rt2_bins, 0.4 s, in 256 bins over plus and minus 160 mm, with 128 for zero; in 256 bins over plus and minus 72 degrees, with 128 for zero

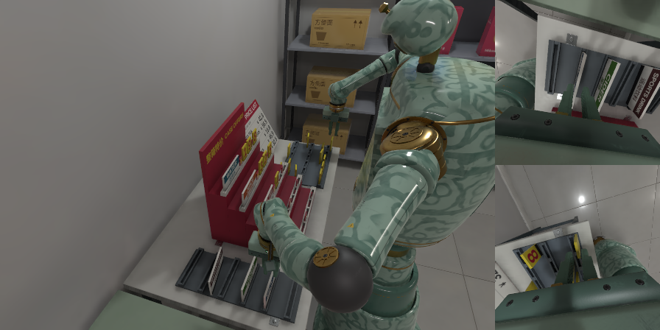R 303 -484 97, 0 0 -100, -100 -4 0, 16. L 312 344 98, 0 0 -100, 100 8 0, 16. Base. Camera 138 834 824, 35 -74 -58, -91 -40 -3

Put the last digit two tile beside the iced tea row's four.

0 128 128 110 128 128 127 218 128 128 128 128 128 128 218 128 128 128
